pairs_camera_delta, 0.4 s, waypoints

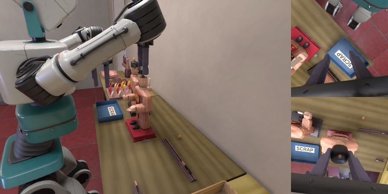R -12 -127 724, -1 91 41, 35 39 -85, 48. L -238 -67 829, -1 91 41, -96 -12 24, 57. Base. Camera 518, 1 -91 -41

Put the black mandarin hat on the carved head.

R: position x=+0 y=+12 z=+6 rotation rx=-0.2 ry=+0.3 rz=+0.5 grip=-10 | L: position x=+0 y=+0 z=+0 | base forward=+0 left=+0 turn_left=+0.0
